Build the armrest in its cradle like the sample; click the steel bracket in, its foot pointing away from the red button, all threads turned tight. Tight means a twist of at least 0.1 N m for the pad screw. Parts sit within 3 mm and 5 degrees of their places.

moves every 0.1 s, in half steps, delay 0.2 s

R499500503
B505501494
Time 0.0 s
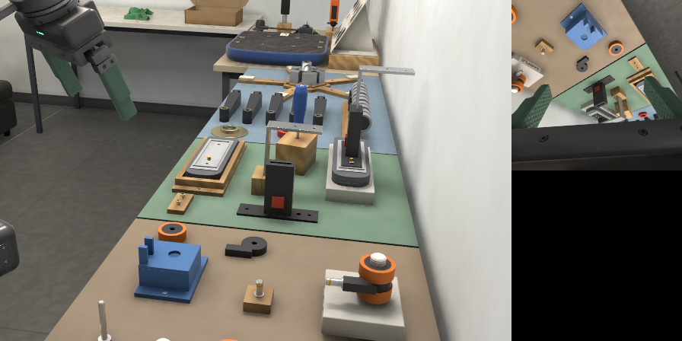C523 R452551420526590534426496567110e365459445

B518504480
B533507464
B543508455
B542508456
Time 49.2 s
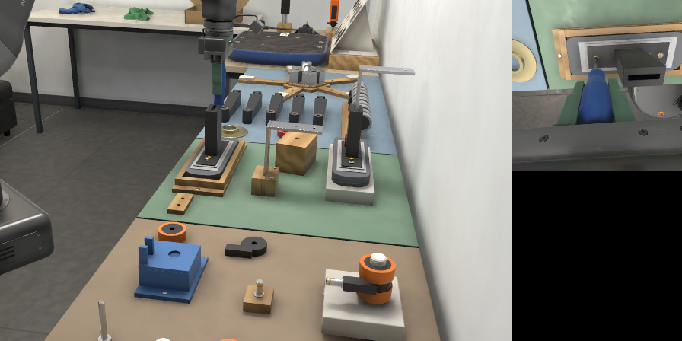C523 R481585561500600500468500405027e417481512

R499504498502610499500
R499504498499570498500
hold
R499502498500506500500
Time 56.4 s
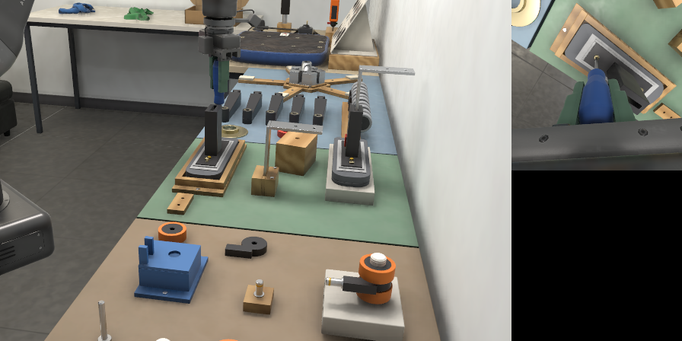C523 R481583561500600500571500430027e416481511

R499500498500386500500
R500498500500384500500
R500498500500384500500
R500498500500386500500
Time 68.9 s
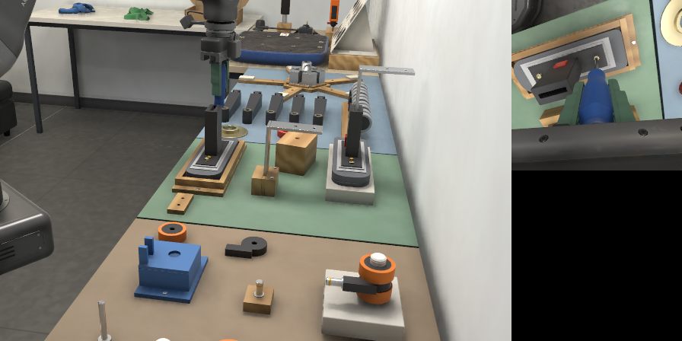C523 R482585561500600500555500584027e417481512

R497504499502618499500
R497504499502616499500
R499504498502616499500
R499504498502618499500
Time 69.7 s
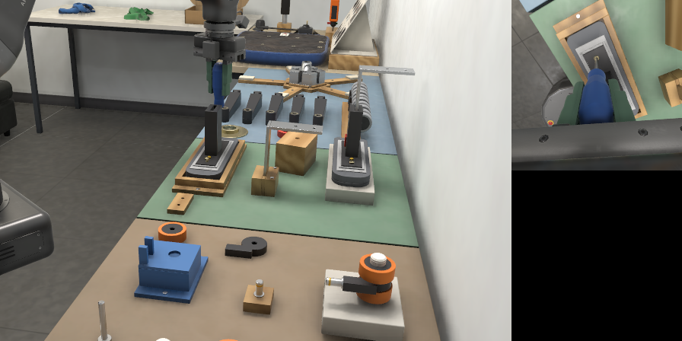C523 R481585561500600500575500434027e417481512

R497504499502618499500
R500504500500616500500
R500504500500616500500
R499504498500618500500
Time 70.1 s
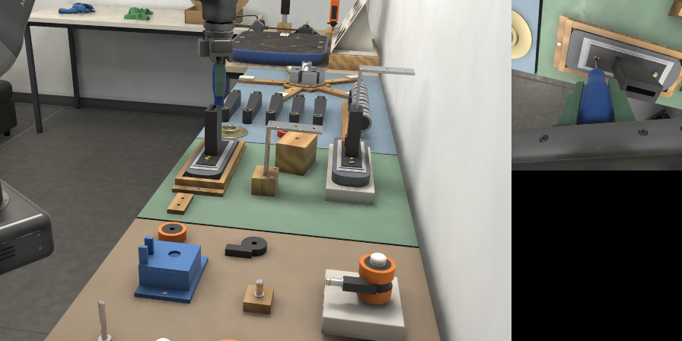C523 R481585561500600500499500400027e417481512

R499504498499618498500
R499504498499610498500
R499504498499570498500
R499504498500528500500
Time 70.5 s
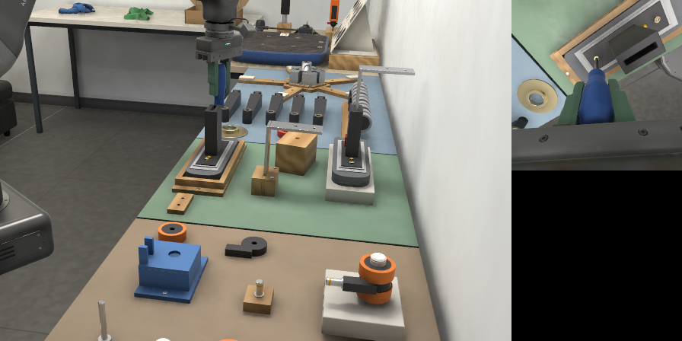C523 R481586561500600500424500434027e417481512

hold
hold
R497496499499496498500
R497488497499484498500
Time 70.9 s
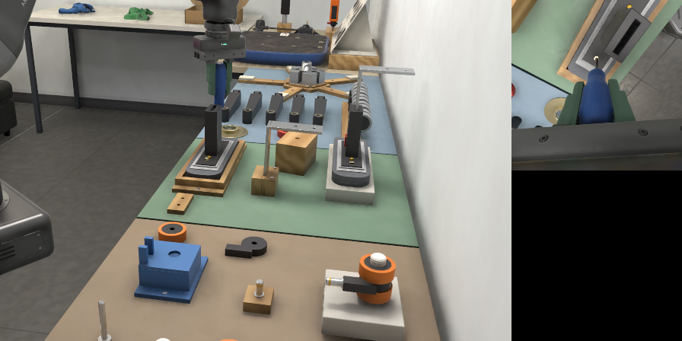C523 R481586561500600500412500452027e417481512

R499488496500446500500
R499492496500408500500
R499498498500390500500
R497498499500386500500
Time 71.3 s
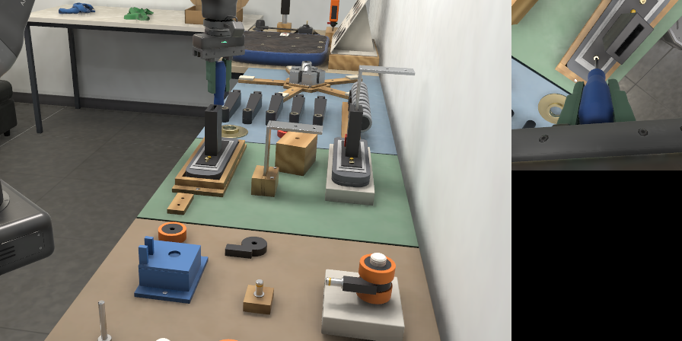C523 R481584561500600500429500429027e416481512

R499498498500386500500
R499498498500386500500
R499498496500386500500
R499498496500386500500
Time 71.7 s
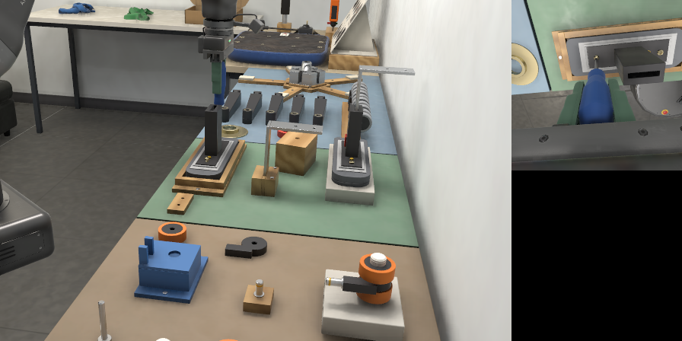C523 R481584561500600500505500400027e416481511

R499498498500386500500
R502498499500386500500
R502498499500386500500
R499498498500386500500
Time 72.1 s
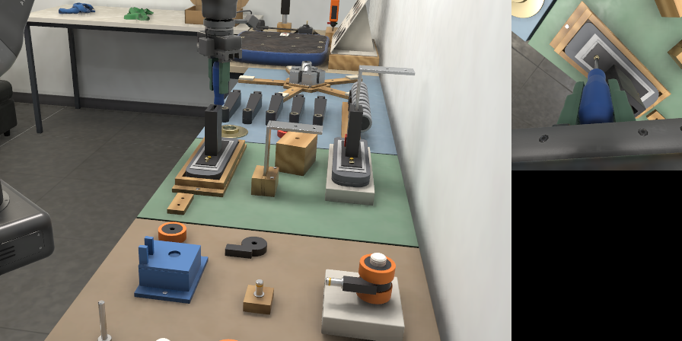C523 R481584561500600500578500438027e416481511

R499498498500386500500
R499498498499386498500
R500498500499386498500
R498498501500386500500
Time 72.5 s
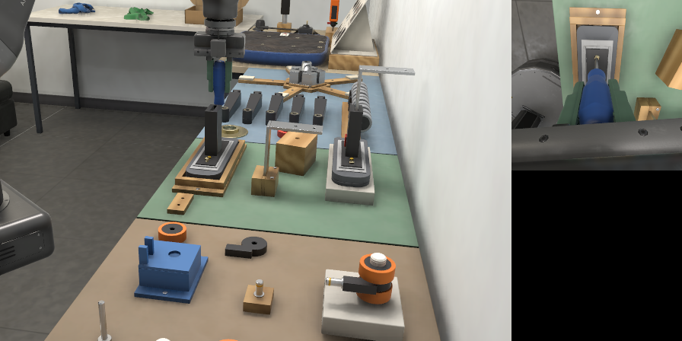C523 R481584561500600500598500518027e416481511

R500498500500384500500
R500498500500384500500
R498498501500386500500
R498498501500386500500
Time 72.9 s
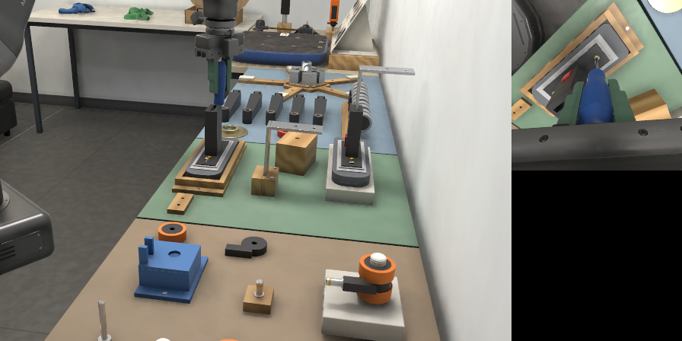C523 R482584561500600500551500586027e417481512

R497498499500386500500
R497500499500394500500
R497506499500432500500
R499512498500482500500
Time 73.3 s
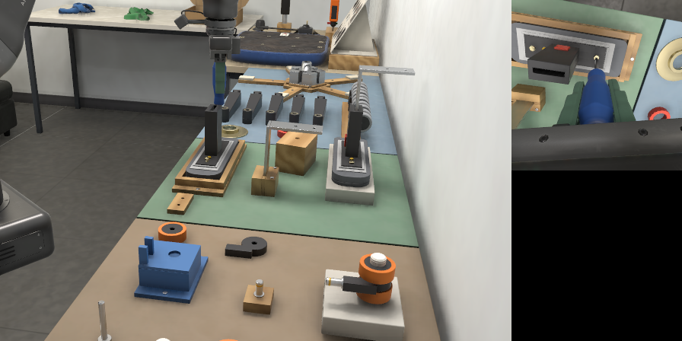C523 R481584561500600500470500596027e416481512

R499510498502544499500
R499504498501590502500
R499504498501612502500
R499504498500618500500
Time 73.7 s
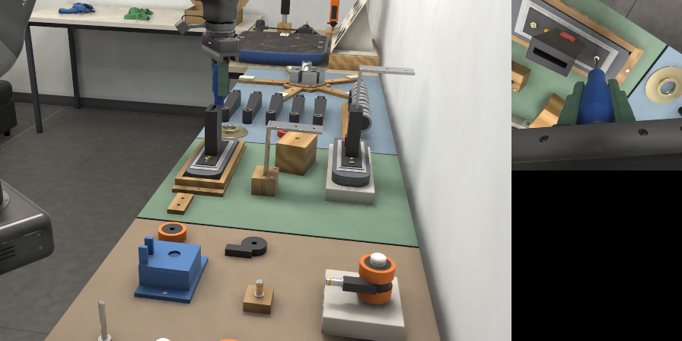C523 R481586561501600500473500596027e417481512

R497504497500618500500
R497504499500618500500
R497504499502618499500
R497504499502618499500
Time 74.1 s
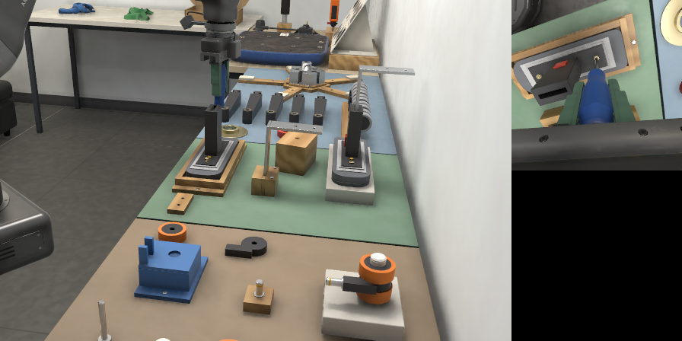C523 R482586561500600500555500584027e417482512

R497504499502616499500
R497504499502616499500
R497504499502618499500
R499504498502618499500
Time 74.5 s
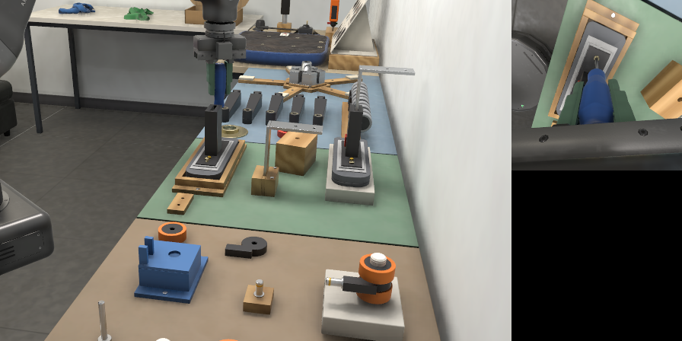C523 R481586561500600499599500514027e417481512

R499504498502618499500
R497504499502618499500
R497504499500618500500
R498504501500618500500
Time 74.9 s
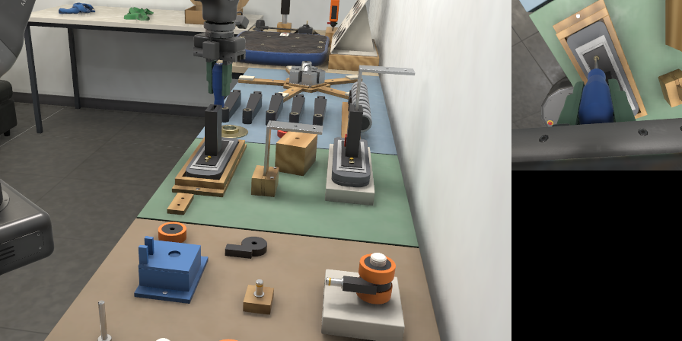C523 R481586561500600500575500434027e417481512

R498504501500618500500
R497504499502618499500
R499504498502618499500
R499504498500618500500
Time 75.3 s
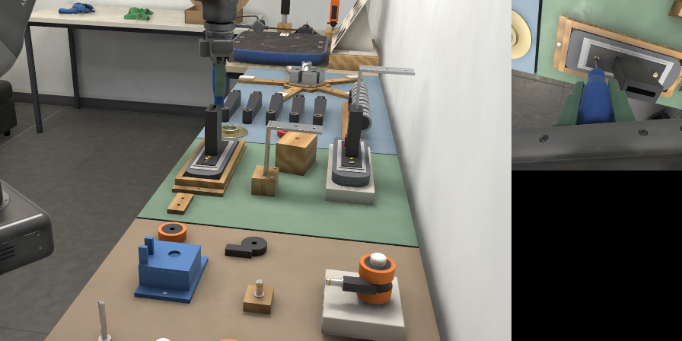C523 R481586561500600500499500400027e417481512

R500504500500618500500
R497504499500612500500
R497504499500574500500
R497504499500532500500
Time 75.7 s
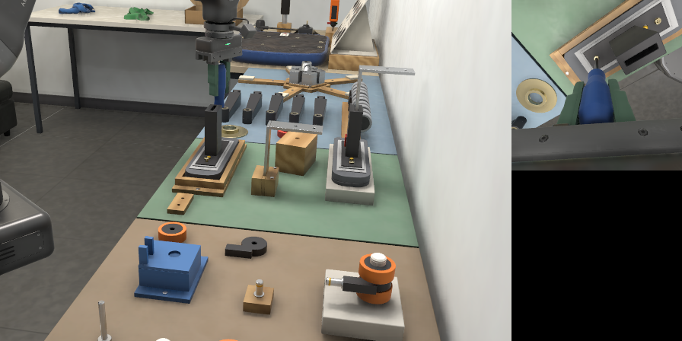C523 R481586561500600500426500433027e417481512

R499504498500512500500
hold
R499504498500506500500
R497502497500496500500
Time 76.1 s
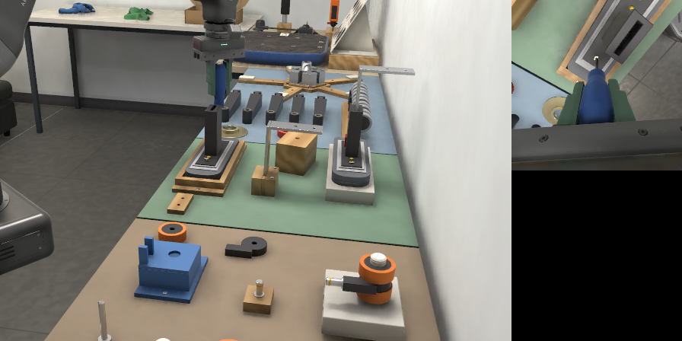C523 R481586561500600500414500449027e417481512

R497496497500482500500
R497470497500462500500
R492442495500444500500
R481438488500424500500
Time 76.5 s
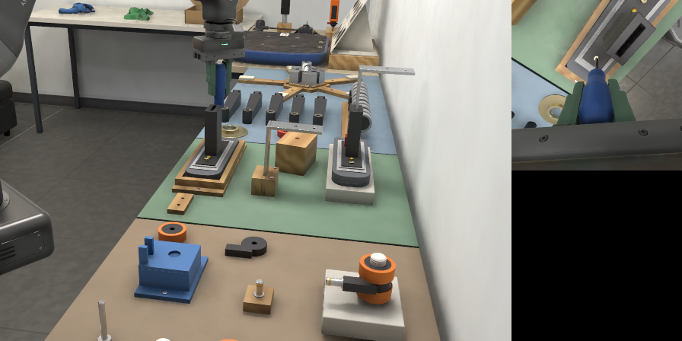C523 R481584561500600500422500437027e416481511

R468456482500408500500
R459476477500402500500
R453488473500402500500
R451494471500400500500
